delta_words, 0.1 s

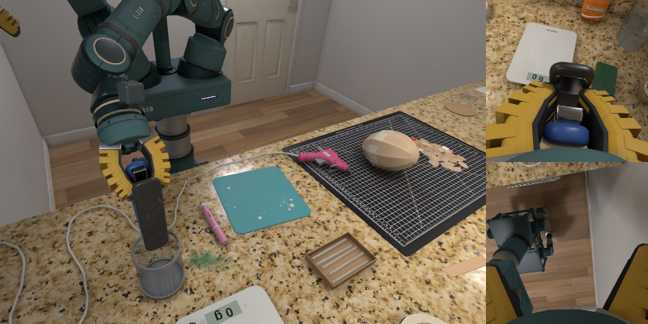R -457 160 527, 0 100 0, -86 0 -51, 87. L -125 284 305, 41 62 -67, -86 0 -52, 19. Camera 520, 3 61 79, 100 -5 0

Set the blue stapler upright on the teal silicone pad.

R right 0 L right 3 away 3 tipaway 2 cw 1 close 19
